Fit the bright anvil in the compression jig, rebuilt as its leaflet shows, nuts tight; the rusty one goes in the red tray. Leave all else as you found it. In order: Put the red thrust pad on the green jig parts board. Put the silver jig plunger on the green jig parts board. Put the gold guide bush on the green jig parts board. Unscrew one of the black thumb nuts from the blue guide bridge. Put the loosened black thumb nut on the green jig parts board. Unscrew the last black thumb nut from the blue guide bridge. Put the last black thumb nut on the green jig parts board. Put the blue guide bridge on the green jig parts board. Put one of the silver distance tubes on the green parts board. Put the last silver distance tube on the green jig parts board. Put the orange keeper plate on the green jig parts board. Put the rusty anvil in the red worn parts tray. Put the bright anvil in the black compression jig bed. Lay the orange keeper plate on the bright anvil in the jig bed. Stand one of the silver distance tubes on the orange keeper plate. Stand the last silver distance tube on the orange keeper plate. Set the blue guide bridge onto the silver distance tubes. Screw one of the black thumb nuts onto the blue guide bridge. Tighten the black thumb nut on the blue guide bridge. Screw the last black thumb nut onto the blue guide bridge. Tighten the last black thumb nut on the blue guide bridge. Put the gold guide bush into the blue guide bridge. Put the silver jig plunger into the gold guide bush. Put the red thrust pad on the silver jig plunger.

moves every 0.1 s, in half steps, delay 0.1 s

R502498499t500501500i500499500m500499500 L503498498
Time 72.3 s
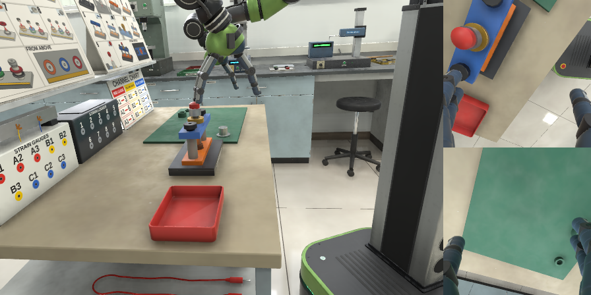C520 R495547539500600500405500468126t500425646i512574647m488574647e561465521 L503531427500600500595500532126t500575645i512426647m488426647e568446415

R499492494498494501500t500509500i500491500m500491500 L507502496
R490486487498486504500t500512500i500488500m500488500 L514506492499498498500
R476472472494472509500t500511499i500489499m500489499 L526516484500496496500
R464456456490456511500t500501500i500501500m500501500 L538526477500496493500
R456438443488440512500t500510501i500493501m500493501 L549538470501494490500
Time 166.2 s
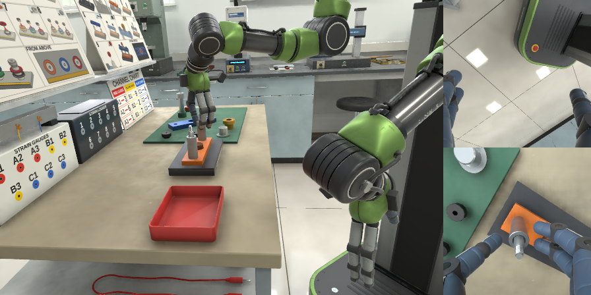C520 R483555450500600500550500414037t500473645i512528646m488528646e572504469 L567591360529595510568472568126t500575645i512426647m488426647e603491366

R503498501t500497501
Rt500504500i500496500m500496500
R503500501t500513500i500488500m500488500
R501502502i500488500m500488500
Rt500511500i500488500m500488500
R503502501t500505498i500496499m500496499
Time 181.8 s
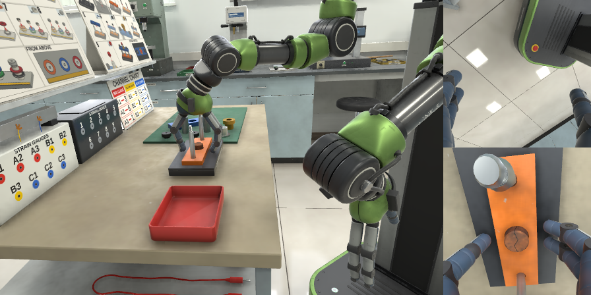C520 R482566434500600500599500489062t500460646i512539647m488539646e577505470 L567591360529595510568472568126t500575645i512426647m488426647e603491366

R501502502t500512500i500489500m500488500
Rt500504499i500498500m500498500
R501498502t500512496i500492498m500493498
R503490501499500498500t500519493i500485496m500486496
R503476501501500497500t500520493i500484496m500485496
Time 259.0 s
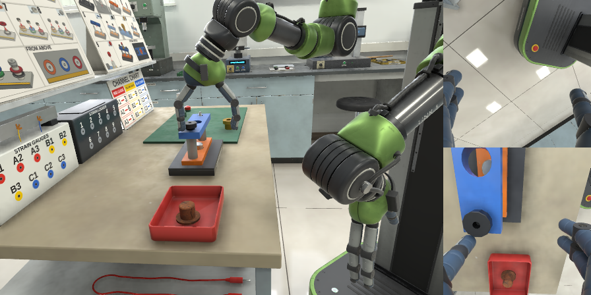C520 R491545414500600500600500503101t500439645i512558647m488558647e577504466 L567591360529595510568472568126t500575645i512426647m488426647e603491366

R544500564
R556500541t500510502
R550498502t500512502
R531498467t500506501
R502500438t500501500
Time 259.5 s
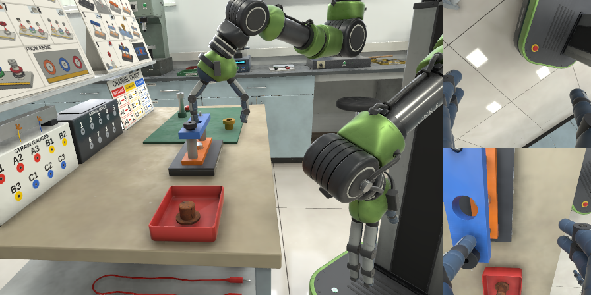C520 R498545425500600500600500503099t500441646i512558647m488558647e586506473 L567591360529595510568472568126t500575645i512426647m488426647e604491366

R477500427t500498500
R459500436
R451498458t500490499
R462498481t500491499
Rt500497499
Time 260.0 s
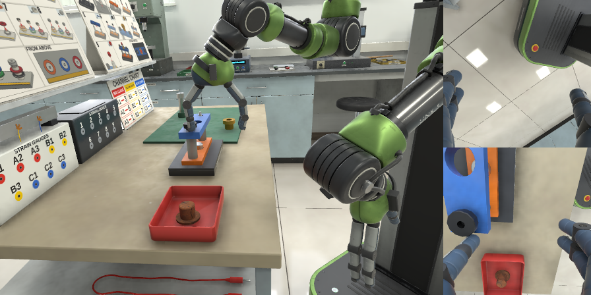C520 R494545411500600500600500503098t500443646i512558647m488558647e578505466 L567591360529595510568472568126t500575645i512426647m488426647e603490366

Rt500501500
hold
hold
R495500519
R493500542
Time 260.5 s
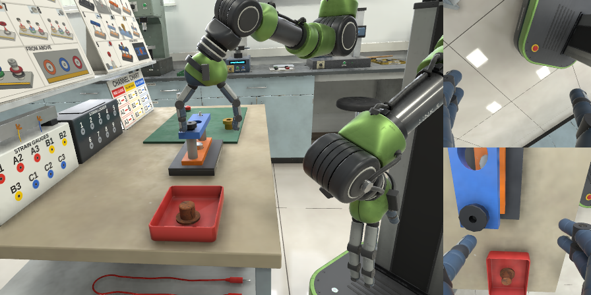C520 R492545411500600500600500503100t500441646i512558647m488558647e576504465 L567591360529595510568472568126t500575645i512426647m488426647e604491366

R505498565
R524498574
R545500566
R558498544t500509502
R550498502t500511502
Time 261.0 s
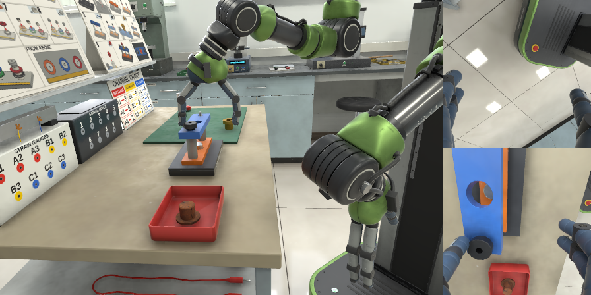C520 R493545423500600500600500503108t500433644i512558647m488558647e582506471 L566591360529595510568472568126t500575645i512426647m488426647e604491366

R531498467
R502500438t500501500
R477500427t500498500
R459500436
R450498460t500490499
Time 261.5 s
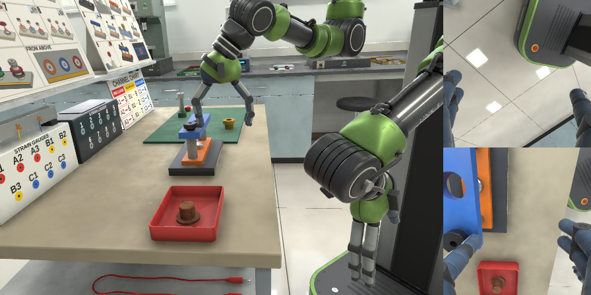C520 R499545416500600500600500503092t500449647i512558647m488558647e583505470 L567591360529595510568472568126t500575645i512426647m488426647e603490366

R456498501t500491499
R475498536t500497499
R504498563t500501500
R526498573t500502500
R544500564
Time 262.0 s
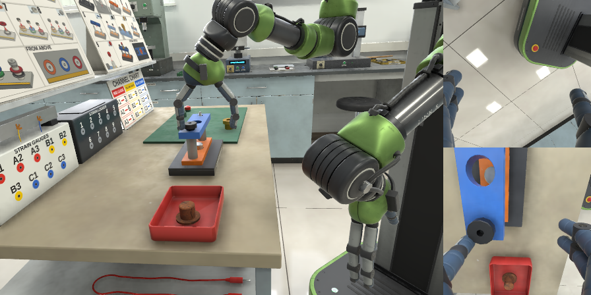C520 R491545416500600500600500503104t500437645i512558647m488558647e578505467 L567591360529595510568472568126t500575645i512426647m488426647e604491366

R556500541t500510502
R549498500t500511502
R530498465t500506501
R502500438t500501500
R478500429t500498500
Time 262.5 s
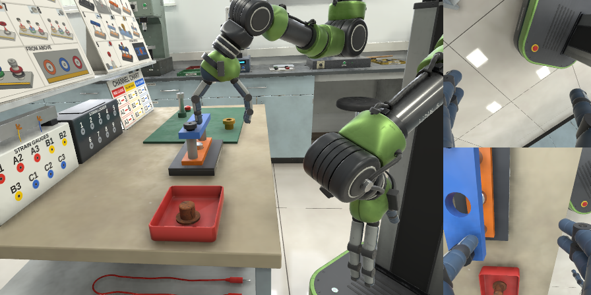C520 R500545423500600500600500503098t500443646i512558647m488558647e586506473 L567591360529595510568472568126t500575645i512426647m488426647e603491366

R460498438
R450498460t500490499
R455498499t500490499
R474498535t500497499
R504498563t500501500
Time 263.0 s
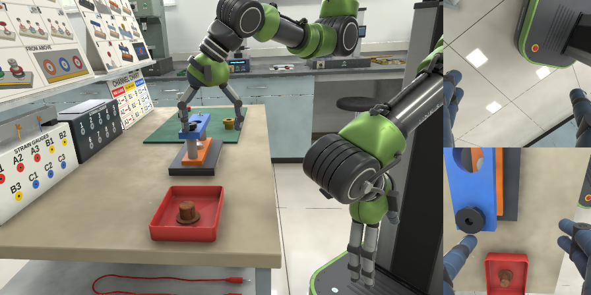C520 R492545412500600500600500503101t500440646i512558647m488558647e577504465 L567591360529595510568472568126t500575645i512426647m488426647e603491366

R527498575
R544500564
R556500541t500510502
R549498500t500511502
R530498465t500506501
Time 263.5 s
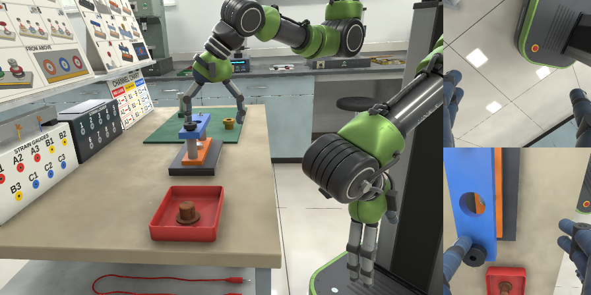C520 R496545425500600500600500503103t500438645i512558647m488558647e585506473 L567591360529595510568472568126t500575645i512426647m488426647e604491366

R502500438t500501500
R477500427t500498500
R460498438
R450496460t500490499
R456498501t500491499
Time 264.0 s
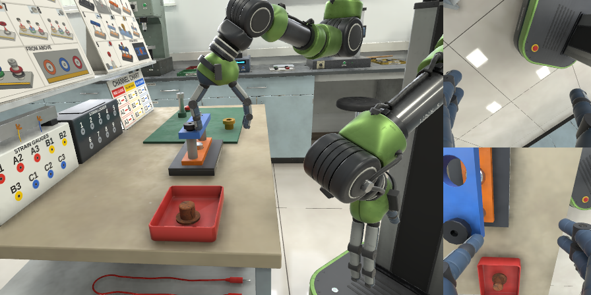C520 R497545413500600500600500503094t500447647i512558647m488558647e580505468 L567591360529595510568472568126t500575645i512426647m488426647e603490366

R474498535t500497499
R504498563t500501500
R526498573t500502500
R545500566
R555500544t500510502
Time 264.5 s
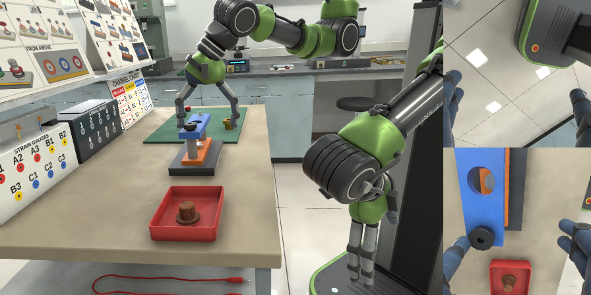C520 R492545419500600499600500504108t500432644i512558647m488558647e580505469 L567591360529595510568472568126t500575645i512426647m488426647e604491366

R550500502t500512503
R530498465t500508501
R502500438t500501500
R477500427t500498500
R460498438
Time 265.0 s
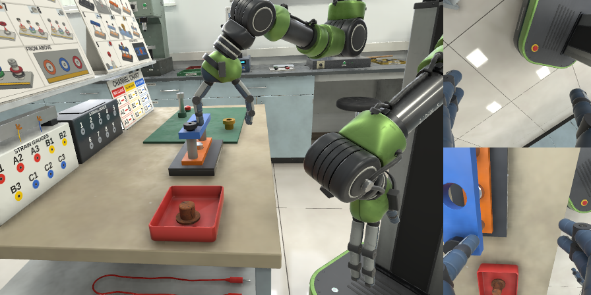C520 R500545420500600500600500503095t500445646i512558647m488558647e585506472 L567591360529595510568472568126t500575645i512426647m488426647e603491366

R451496458t500490499
R462498481t500491498
Rt500497499
Rt500501500
hold
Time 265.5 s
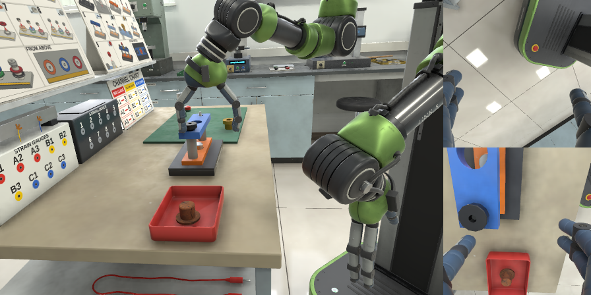C520 R492546411500600500600500503101t500439645i512558647m488558647e576504465 L567591360529595510568472568126t500575645i512426647m488426647e603491366

hold
R469500519500498500500t500504500i500497500m500497500
R438500536500494500500t500512500i500489500m500489500
R430500543500492500500i500489500
R448500534500492500500t500511500i500489500m500489500
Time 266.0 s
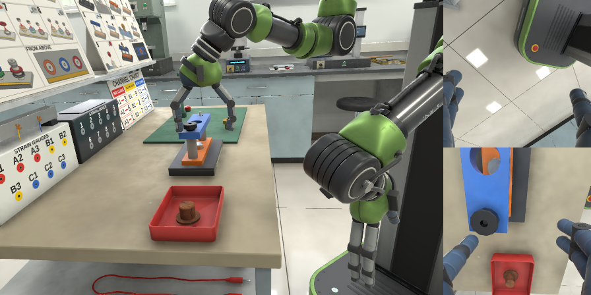C520 R487546413500600500600500504092t500445646i512554647m488554647e574504464 L567591360529595510568472568126t500575645i512426647m488426647e603491366

R472498519t500512500i500489500m500489500
Rt500512500i500488500m500489500
Rt500512500i500488500m500489500
Rt500512500i500488500m500488500
Rt500512500i500488500m500488500
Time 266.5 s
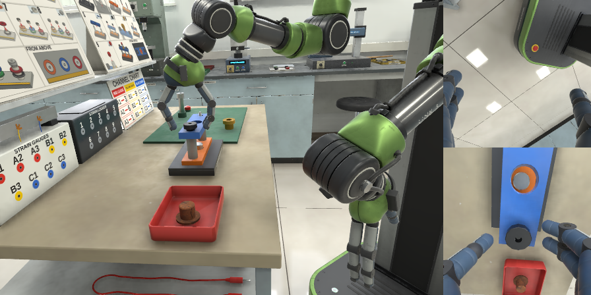C520 R480546418500600500600500508056t500463646i512537647m488537647e570503464 L567591360529595510568472568126t500575645i512426647m488426647e604491366

Rt500513500i500488500m500487500
Rt500513500i500487500m500487500
Rt500505500
Rt500507497i500494498m500494498
Rt500518491i500487494m500488494
